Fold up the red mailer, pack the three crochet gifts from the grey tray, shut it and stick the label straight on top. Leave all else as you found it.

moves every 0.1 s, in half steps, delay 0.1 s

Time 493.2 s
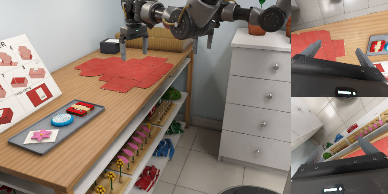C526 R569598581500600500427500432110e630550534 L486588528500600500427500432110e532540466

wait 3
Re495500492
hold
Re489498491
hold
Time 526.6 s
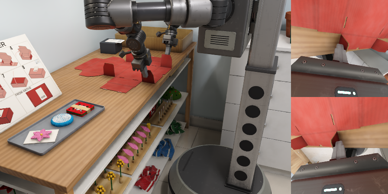C526 R527620615483593466540538583000e568532692 L498620556517593534540462583000e460534477

R477522454540500482500e353466369 L521522546462500520500
R482532462536500482500e382486372 L518532536464500518500
R489536473531500485500e412502389 L513536525469500515500
R492536485525500489500e439510414 L508536515475500513500
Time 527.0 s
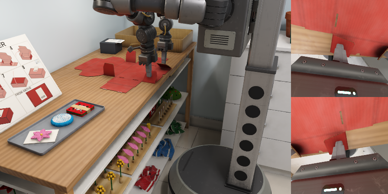C526 R522625606496600492543509590000e538525667 L502625565504600509544490589000e462527515

R497524492e469510451 L505524508
R500504500 L502504502494500503500
R502504500500500500510 L500500500502500500500
R500500500500500500505
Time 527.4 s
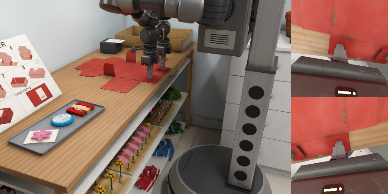C526 R522628605499600499544502590000e531526657 L503628566500600500544500590000e467528528

hold
hold
hold
hold
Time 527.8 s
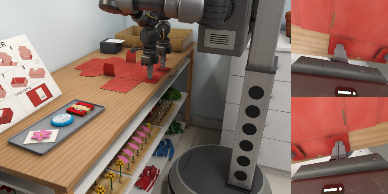C526 R522628605499600499544502590000e531526657 L503628566500600501544499590000e466528527

R502494502502500498500 L498492498498500500500
R504482504504500498500 L495480494
R507460511 L493458489498500500500
R508438519 L490438481
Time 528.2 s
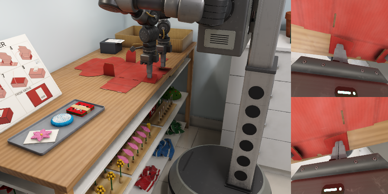C526 R522626606500600500544500590000e531525656 L502626565500600500544500590000e466527527

R507418527 L484418478
R505414532 L479416476
R504442522 L484442484
R503476510 L495476492
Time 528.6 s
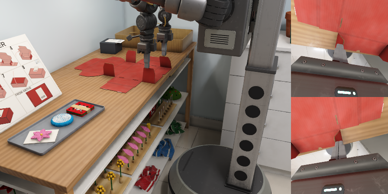C526 R524610612500600500544500590000e537512662 L499610561500600500544500590000e465514519

hold
hold
hold
hold
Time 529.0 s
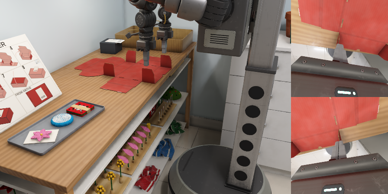C526 R524609612500600500544500590000e539510663 L498609560500600500544500590000e465512517

hold
hold
R512498497 L493502531500474500540
R525496493 L489500564500448500540e515500545
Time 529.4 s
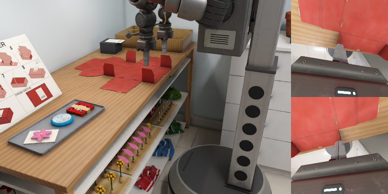C526 R524609612500600500544500590000e538510663 L498609560500600500543500590000e465512517

R535494490 L485500582500428500540
R539494490e499486492 L483502582500420500540
R537494490 L475512571500410500540
R533496490 L470522556500404500540
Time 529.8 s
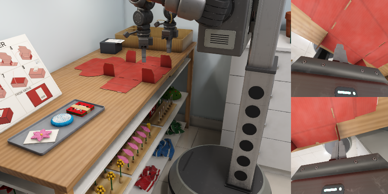C526 R531608610500600500544500590000e538508662 L495609576501600500493500600000e468513527

R525502491 L467540548500396502540
R519508492 L466554544500396502540
R515518494 L472560535500408502540e505556526
R515526494 L479558526500426500540
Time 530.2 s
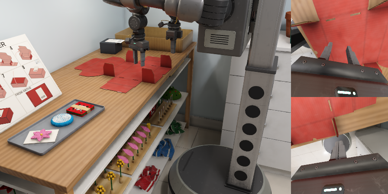C526 R536609608500600500544500590000e537508661 L488618586500600500429501570052e470523533

R513530495 L490552515500450500537
R513532495 L495546509500470502500
R512534497 L498532504
R510532497 L500520502
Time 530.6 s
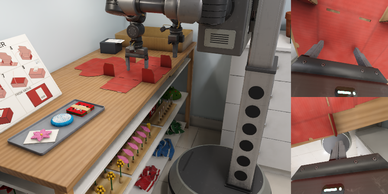C526 R538615607500600500544500590000e535514659 L486628589500600499410501544096e471532537

R506526497 L502512500502500500500
R502520500 L500510500
R494516503 L500514500
R485510508 L500518500
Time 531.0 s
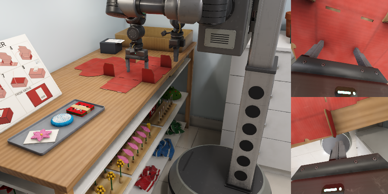C526 R540620607500600500544500590000e533520659 L486630589500600500410500543096e471535537

R483502508500500498500 L500520500
R485492508 L500524500
R485486506498500496500
R483480508498500496500
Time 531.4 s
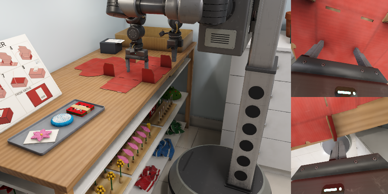C526 R537620608501600500544499590000e534520660 L486630589500600500410500543096e471535537

R477478512497500494500
R471474515497500492500
R464472518495500492500
R460474518495500490500e517474512
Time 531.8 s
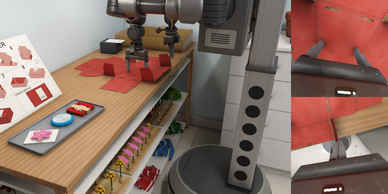C526 R533615610506600498543499590000e537516663 L486630589500600500410500543096e471535537

R454480523495500490500e515478510
R448484524495500490500
R446492526495502492500
R444500524497502492500
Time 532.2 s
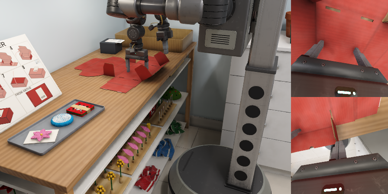C526 R525610614513599494543500590000e540512666 L486630589500600500410500543096e471535537

R446508524497500494500
R450516519498500496500
R458520517
R465522514
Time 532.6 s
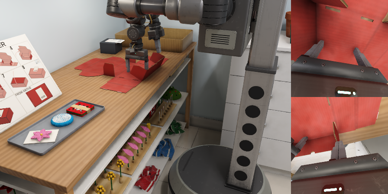C526 R516610617517598492543500590000e539513665 L486630589500600500410500543096e471535537

R477520512
hold
R504504504505500506500
R510488501510500515500
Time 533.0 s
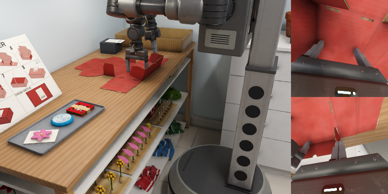C526 R512611619516598492543500590000e538514664 L486630589500600500410500543096e471535537

R501462506512500523500
R478444518513500525500
R447458532511500523500e514458497
R418486541510500519500e499482490
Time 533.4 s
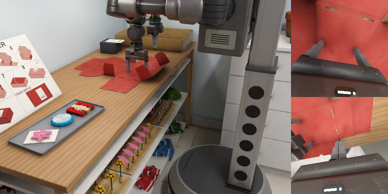C526 R510602621500600500543500590000e541507665 L486630589500600500410500543096e471535537

R391504552508500515500e486502483
R374510560507500513500
R366524567505500512500
R366540565505500510500
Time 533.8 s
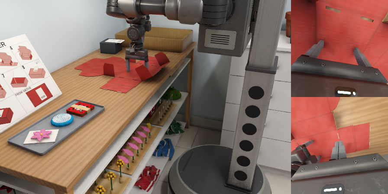C526 R489602631490599506544499590000e539506662 L486630589500600500410500543096e471535537

R376550562503500508500
R397550549503500506500
R437534531503500506500
R473516513
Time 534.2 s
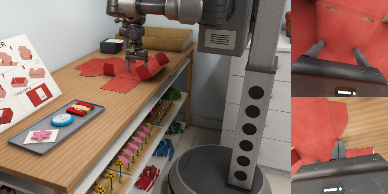C526 R466611642486599507544500590000e531517654 L486630589500600500410500543096e471535537

hold
R498504502
hold
R494524503
